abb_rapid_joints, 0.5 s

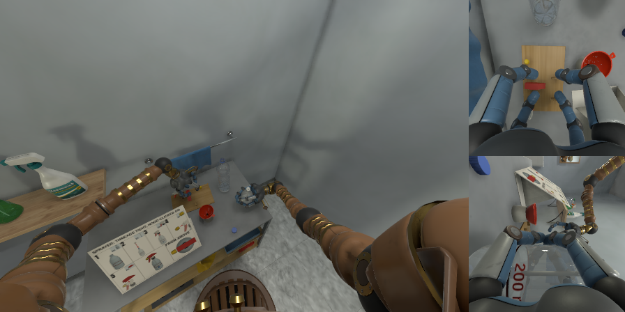R joints 34 30 -54 33 113 -99 -80, 579 -96 133, -16 99 1, 69 11 71, 4, tips 0 -18 174, 5 -4 173, -4 6 173, -20 2 171. L joints 56 54 -98 92 63 -69 100, 676 183 170, 9 -30 -95, -50 -84 22, 55, tips 0 37 179, 37 0 179, 0 -38 179, -38 0 179. Torso joints 574. Base. Camera 117 -11 1038, 67 -10 -74, -14 -99 0
T_ROB_R: MoveAbsJ [33.6,29.7,-53.6,33.5,113.4,-99.1,-80.2], vmax, fine, tool0;
T_ROB_R: g_MoveTo 4.1;
T_ROB_R: Set_thumb [0.0,-18.0,173.7];
T_ROB_R: Set_index [5.3,-4.2,173.2];
T_ROB_R: Set_middle [-4.5,5.7,173.4];
T_ROB_R: Set_ring [-20.1,1.5,171.3];
T_ROB_L: MoveAbsJ [55.5,53.7,-98.1,92.4,63.4,-69.4,99.6], vmax, fine, tool0;
T_ROB_L: g_MoveTo 55.2;
T_ROB_L: Set_thumb [0.0,37.1,179.0];
T_ROB_L: Set_index [37.3,-0.2,179.1];
T_ROB_L: Set_middle [-0.1,-37.6,178.7];
T_ROB_L: Set_ring [-37.7,0.1,178.9];
Set_torso [573.8];
Set_base [0.0,0.0,0.0];

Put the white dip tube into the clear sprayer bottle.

T_ROB_R: MoveAbsJ [33.8,29.7,-53.7,33.7,113.1,-98.9,-80.1], vmax, fine, tool0;
T_ROB_R: g_MoveTo 0.0;
T_ROB_R: Set_thumb [0.0,-7.8,168.4];
T_ROB_R: Set_index [-12.7,-0.2,161.1];
T_ROB_R: Set_middle [0.4,-13.1,160.4];
T_ROB_R: Set_ring [-8.9,0.2,166.5];
T_ROB_L: MoveAbsJ [50.2,59.0,-99.3,82.2,61.6,-74.6,97.4], vmax, fine, tool0;
T_ROB_L: Set_thumb [0.0,37.2,179.3];
T_ROB_L: Set_index [37.6,-0.2,179.2];
T_ROB_L: Set_middle [-0.5,-37.5,178.9];
T_ROB_L: Set_ring [-37.8,-0.2,179.2];
Set_base [0.1,0.0,0.0];
